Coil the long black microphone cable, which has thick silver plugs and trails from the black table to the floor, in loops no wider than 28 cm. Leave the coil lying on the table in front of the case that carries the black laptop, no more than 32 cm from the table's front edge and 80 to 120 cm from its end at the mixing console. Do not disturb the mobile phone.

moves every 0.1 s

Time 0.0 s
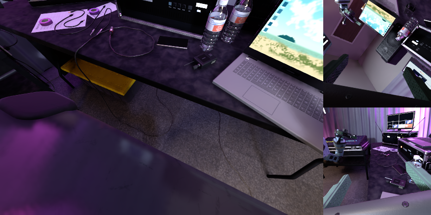C561 R593522302413507548547484587110e620572223 L454516316597507525475542587110e378584284 E525561

hold
hold
L501498499499501499500
L502495498498502497500
L503492498497503495500
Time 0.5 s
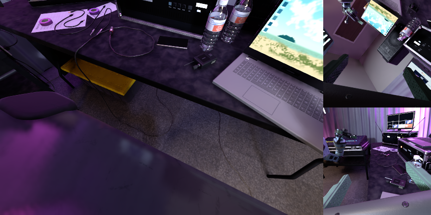C561 R593523302413507548547484587110e620572223 L455515315597504523478544587110e378584284 E525561

L505490497496504493500
L505486496495505491500
L505483495494507490500e499497503
L505480495492508488500e498496502
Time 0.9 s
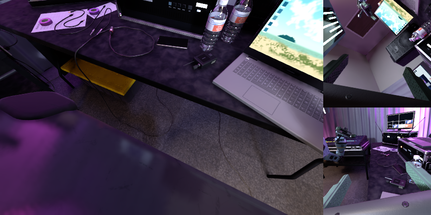C561 R593522302413507548547484587110e620572223 L457508313599492514492554584110e378583285 E525561

L505477496490508486500
L503475497488509485500
L502472498486511484500e502497507
L500470501484511482500e501496506
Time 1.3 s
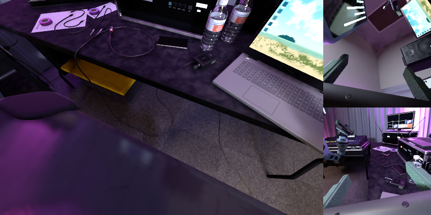C561 R593522302413507548547484587110e620572223 L458496313596471503518569570110e379582288 E525561

L497469504482511481500e501497505
L494468508481512481500e502496507
L492468514478513480500e503496508
L490470520476513479500e503496507
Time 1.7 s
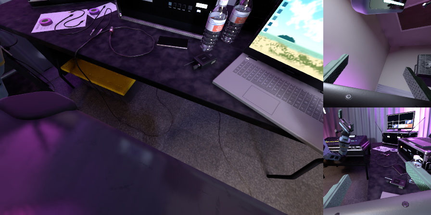C561 R593523302413507548547484587110e620572223 L456482318583445500551577539110e379580291 E525561

L489472526474512479500
L487476533471512479500
L487481540469512479500
L487487548468512479500
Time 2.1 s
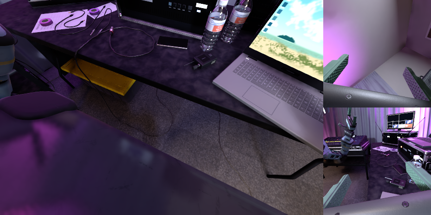C561 R593523302413507548547484587110e620572223 L450473334564425517577564494110e380577295 E525561

L488495553467511479500
L489505558465509480500
L489514563463507480500
L487524568463504481500e503495508
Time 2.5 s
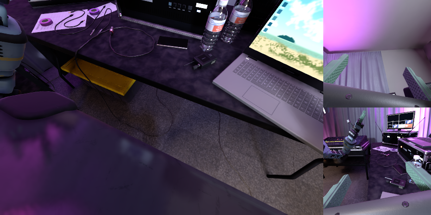C561 R593523302413507548547484587110e620572223 L445477361544427552588524459110e381574298 E525561

L483536575463498482500e506498509
L477549579463492485500e507499509
L473561577463489488500e508500509
L475572570462489490500e510501509
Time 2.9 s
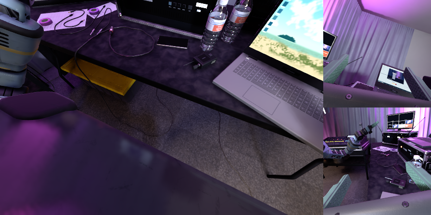C561 R593522302413507548547484587110e620572223 L435500394522460589593482468110e384574302 E525561

L479579559462489492500e510500509
L484583547462490495500e510499510
L489585537462491497500e512498512
L495580529463493500500e515495515
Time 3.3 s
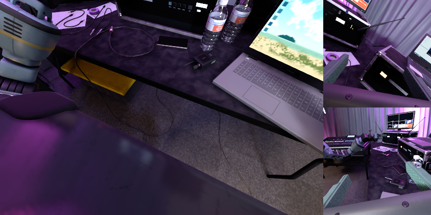C561 R593522302413507548547484587110e620572223 L429536413507514599594466498110e389574306 E525561

L502566522467496504500
L507551515472499506500
L509541509476501506500
L509535505478502506500e515486516
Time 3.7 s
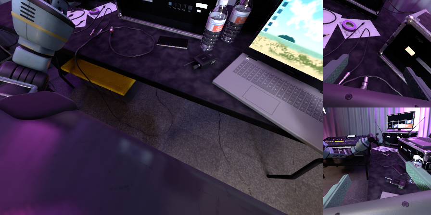C561 R593523302413507548547484587110e620572223 L432559419503553585596476512110e397570314 E525561

L508530501479503506500e513484515
L507524498480503506500e514485514
L507520496482503505500e513486512
L506516495484503505500e511486510
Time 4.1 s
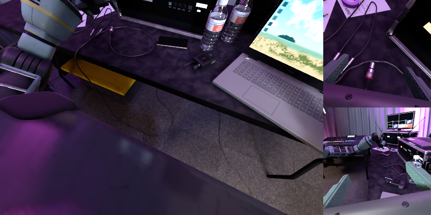C561 R593523302413507548547484587110e620572223 L434569418500575566598489513110e403563320 E525561

L504512494486503504500e509486509
L503508493487502504500e509488507
L502506493489502504500e509489507
L502504494490503503500e507490505
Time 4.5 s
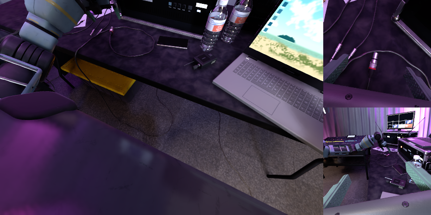C561 R593523302413507548547484587110e620572223 L436573415497586550599497511110e407558324 E525561

L501503494492502502500e505491505
L501502495494501501500
L500501497496501501500
L500500498497501501500
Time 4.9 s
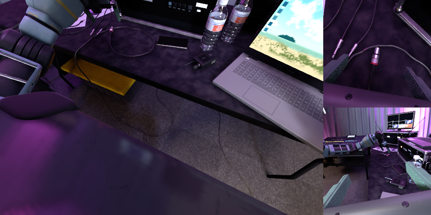C561 R593522302413507548547484587110e620572223 L436573413497590543600500509110e409555325 E525561

hold
hold
hold
L499508501500500500473
L499515502500500500460
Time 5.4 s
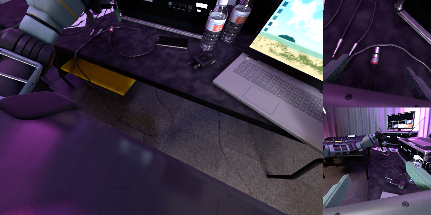C561 R593522302413507548547484587110e620572223 L436574413496591542600500508110e410555325 E525561

L498518503500501500460
L499518504500501500460
L499518504500500500460
L499519505500500500460
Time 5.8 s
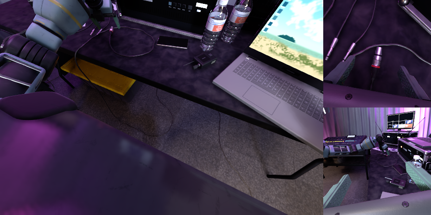C561 R593522302413507548547484587110e620572223 L435582415497591542600500508079e410558324 E525561

L499521508500501500460
L499522509500501500472
L500514506500500500500
L501509503500500500463
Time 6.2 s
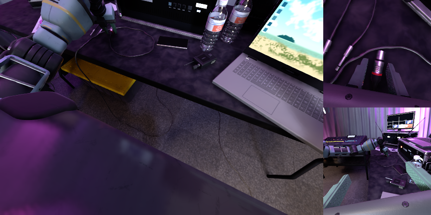C561 R593522302413507548547483587110e620572223 L434589418497591542600500507037e412560325 E525561

hold
hold
hold
hold
hold
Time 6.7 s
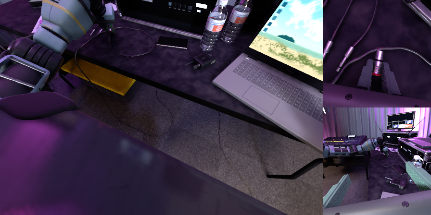C561 R593522302413507548547483587110e620572223 L434588418496590543600501508018e412560325 E525561

L504486497499506502500
L505463492499511504500
L502446489500512506500e493477502
L502446486501513506500e492477502
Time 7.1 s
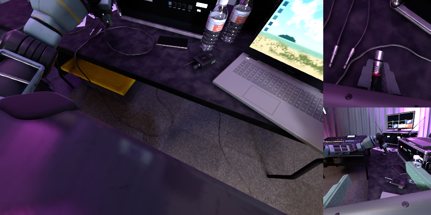C561 R593522302413507548547484587110e620572223 L435575415497591542600506494018e410554325 E525561

L505453486504515507500e489484499
L508460484508517508500
L512463481511519509500
L514466479514521509500
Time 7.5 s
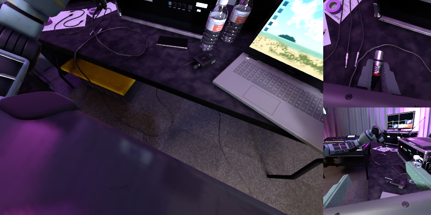C561 R593522302413507548547484587110e620572223 L439556407498585553593520471018e404549324 E525561

L515469479515521509500
L515470479515521509500
L516469479515522508500
L516469478515522508500
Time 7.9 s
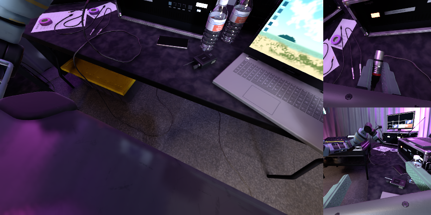C561 R593522302413507548547484587110e620572223 L446543398508571570576541449018e394549319 E525561

L516468478515521509500
L516469477515521509500
L517468477516520509500
L518468476517519508500
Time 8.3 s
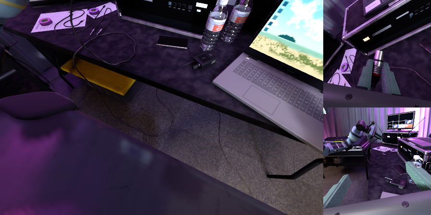C561 R593522302413507548547484587110e620572223 L453529388524555580551563441018e388546315 E525561

L521466477519517505500e488493491
L523466477522514502500
L525464476525512500500
L525464476526510499500
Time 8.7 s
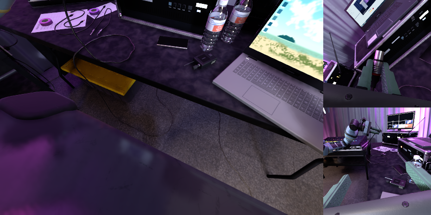C561 R593523302413507548547484587110e620572223 L463514378541528587535583457018e383545311 E525561

L525463476526510498500
L526463475526510498500
L526463474526510499500
L526464473526510499500
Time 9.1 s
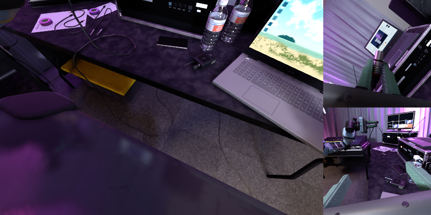C561 R593523302413507548547484587110e620572223 L475497367554493584533594487018e384547312 E525561

L525464473526511498500
L524464472526511498500
L524464471526510498500
L523467473524509498500
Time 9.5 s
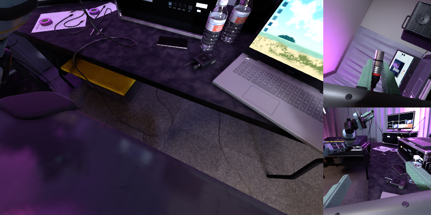C561 R593523302413507548547484587110e620572223 L486481354566462565535592519018e390551316 E525561

L514481484515506499500
L504494495
L500500499501500500500
L500500500
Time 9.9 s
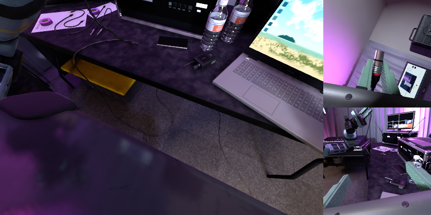C561 R593522302413507548547484587110e620572223 L490476350568453555538588529018e394552318 E525561

hold
hold
hold
R500499500 L500499500
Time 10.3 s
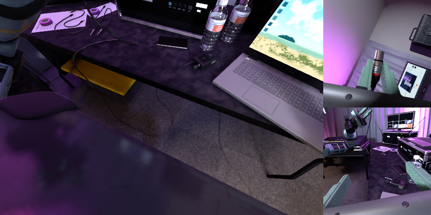C561 R593523302413507548547484587110e620572223 L490476350568453556537588529018e394552318 E525561

R500495500e500495499 L500495500e498494499
R500490499e501488497 L500490499e499490498
R500486499e500483496 L499486499e500487498
R499483499e499480497 L500483499e501485497
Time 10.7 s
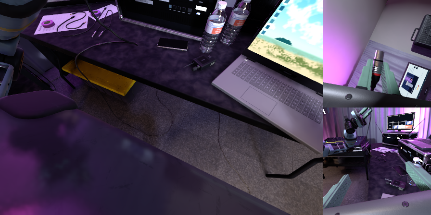C561 R593522303413507548547483587110e621571223 L490476351568453556537588529018e394552319 E525561

R499479500e499477497 L500479500501500500500e501481497
R500476500e500474498 L500475499e501478498
R501473500501500500500e500473500 L500473500e502476500
R500475500e500475500 L500476500e502478499
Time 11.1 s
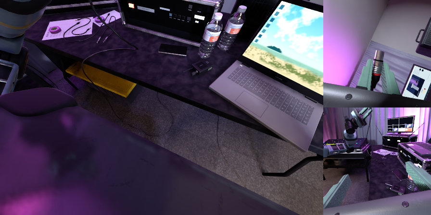C561 R594521305413507548547483587110e622569225 L491475353568452555538588530018e396552321 E525561

R500479500e499478499 L500480500e501481498
R500480500e499478499 L500480500e501481498
R500480500e499478499 L500479500e501480498
R500479500e499477499 L500479500e500479498
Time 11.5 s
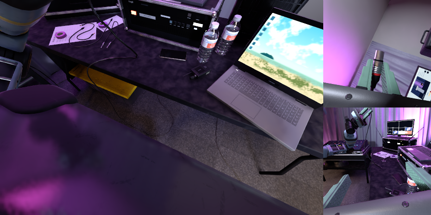C561 R595520307413507548547483587110e623568227 L492474356568452555538588530018e398552322 E525561

R500479500e499477499 L500478500e500479498
R500478500e499476499 L500477499e501478499
R500479500e499477499 L500479499e500480498
R500479500e499477499 L500479500e500479498
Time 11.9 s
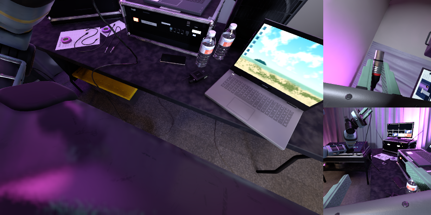C561 R596520309413507548547483587110e623568229 L493474358568452555538588530018e399552324 E525561

R500478500e499477499 L500477500e500478498
R500479500e499477499 L500479500e500479498
R500479500e499477499 L500479499e500480498
R499479499e498477499 L500480499e500480497
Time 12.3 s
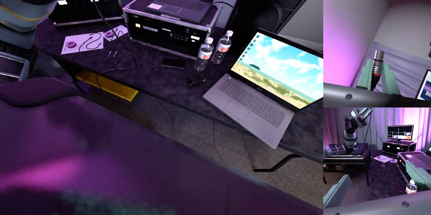C561 R598520312413507548547483587110e624567231 L494474360568452555538588530018e401552325 E525561

R499479499e498476498 L500479499e499479496
R500478500e498474498 L500477499501500500500e499477496
R500478500e497474498 L500477500e499478496
R500478499501500499500e497474497 L499478500e499478495
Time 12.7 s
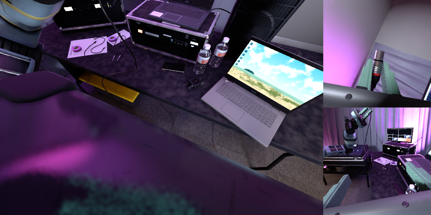C561 R599521316413507548547483587110e625567234 L496475363568452555538588530018e402554328 E525561

R500479500e497474497 L499479499e499478494
R500480500e496474497 L500480499e499478494
R500480500e495474497 L501480500e499478494
R500481500e495474496 L501481501e500478493
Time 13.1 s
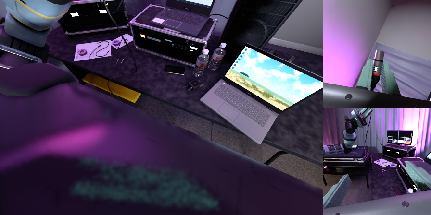C561 R602523321413507548546482587110e625566238 L499477369568452555538588530018e405555330 E525561

R500485501499500500500e494475495 L501485501e499481492
R500490501e492477495 L501490502499500500500e499485490
R501495502499500501500e493483496 L501495503e500490492
R501500502e497492498 L502500504499500501500
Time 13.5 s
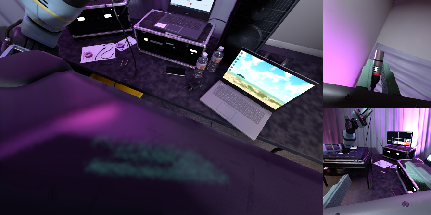C561 R606527328413507548546482587110e626566243 L502481377568452555538588530018e408558334 E525561

R501505502 L503505504
hold
R500496499
hold
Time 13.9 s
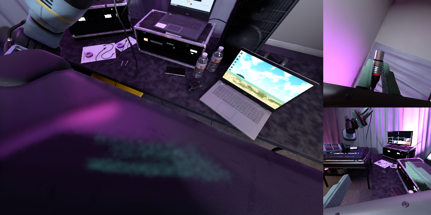C561 R606529329413507548547483587110e626566243 L503483378569453556537588529018e408558334 E525561

hold
hold
E498493
E491471
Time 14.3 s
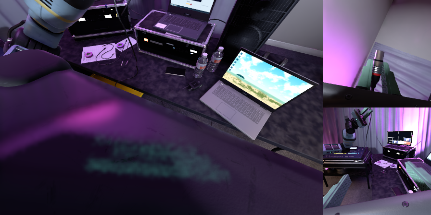C561 R606529329413507548546483587110e626566243 L503483378568453556537588529018e408558334 E525561

E481438
E471408
E466392
E467396
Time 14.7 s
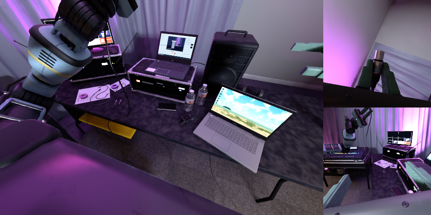C542 R595534335408507539537483591110e625571252 L488488373562453563534588533018e398563319 E519542

E475420
hold
hold
hold
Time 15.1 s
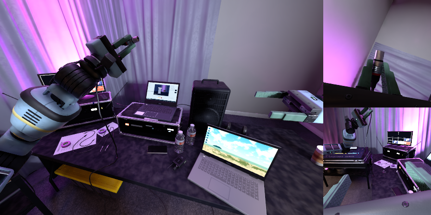C526 R586539341405507530529483594110e622576261 L476493369556453568531588536018e391568308 E514526

hold
hold
hold
hold
R484485499513498495493 L507498493
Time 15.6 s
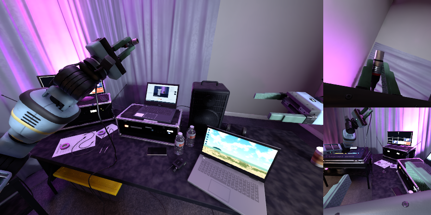C526 R585539341405507530528481594110e622576261 L476493369556453568531588536018e391568307 E514526

R468470499526497490485 L515496487
R461464499530496489500 L518495485
R462466499530496489492 L518496486
R463466499531496489500 L518496486
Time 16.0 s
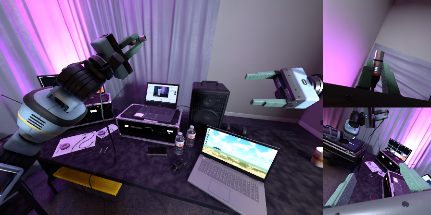C526 R568523341405511528515437576087e617571268 L484491362556453568531588536018e396568311 E514526

R463465499531495489493 L518496485
R462465499531495489500 L518496485
R462466499531496489492 L518496485
R463466499530496490500 L518496485
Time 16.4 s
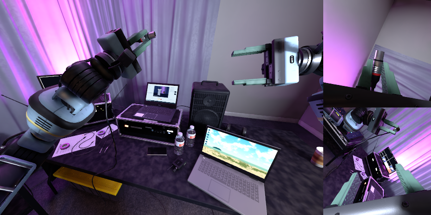C526 R552508341405515527497408539072e610562277 L492490356556453568531588536018e403567315 E514526

R464465499530496490493 L519496485
R463465499531496489500 L519496485
R463466499531496489492 L516496487501500500500
R463467500530496489500 L510498492
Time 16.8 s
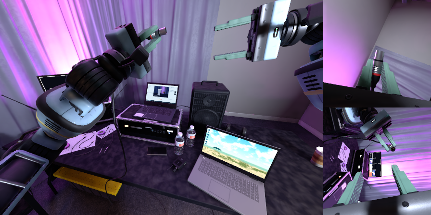C525 R535493341406518528479403492057e600549283 L499488350556453568531588536018e411566319 E514526

R463469501528496490493
R464477503522497493500
R466488505514498496494
R468498508506499498500
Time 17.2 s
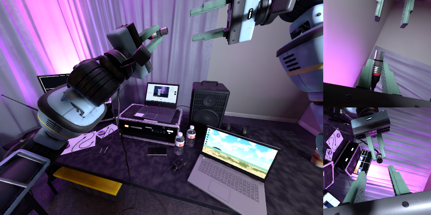C525 R520485342406520529470411464044e590539287 L500488350556452568531588536018e412566319 E514526

R471503508
R483504505
R495501501 L500499499
hold
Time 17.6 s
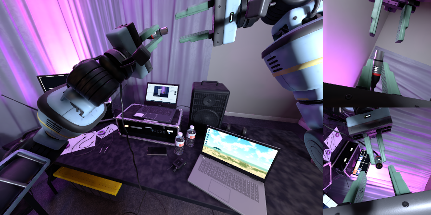C526 R513486344407520530470412464044e585538288 L499488349556452568531588536018e412566319 E514526

hold
R500500500
hold
hold
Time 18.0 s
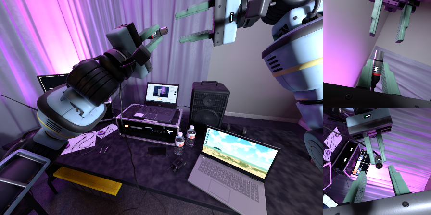C526 R513486344407520530470412464044e585538288 L499488349556452568531588536018e412566319 E514526

hold
hold
hold
hold
